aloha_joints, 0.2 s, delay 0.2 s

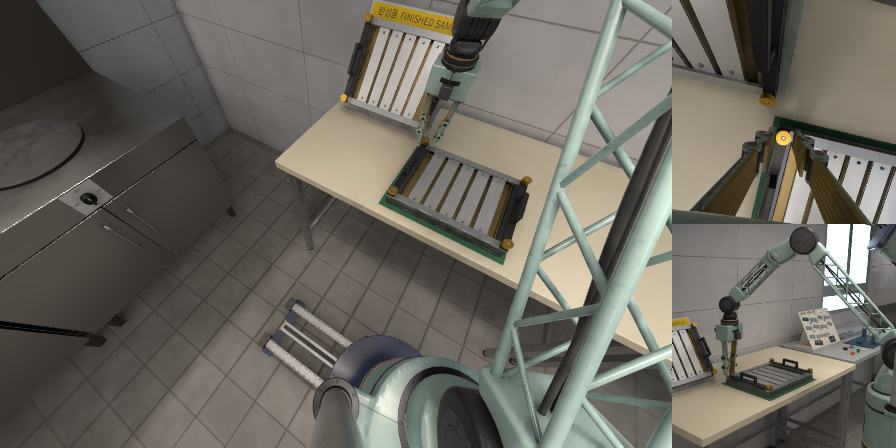R joints -15 39 97 0 44 19, 811 202 76, 0 0 -100, -8 -100 0, 34. Torso joints 41. Base. Camera 42 236 634, 47 20 -86, 39 -92 0
[-0.253, 0.688, 1.687, 0.002, 0.766, 0.331, 0.20, 0.041, 0.000, 0.000, 0.000]

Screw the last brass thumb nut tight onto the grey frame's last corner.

[-0.253, 0.688, 1.686, 0.002, 0.767, -0.319, 0.20, 0.041, 0.000, 0.000, 0.000]
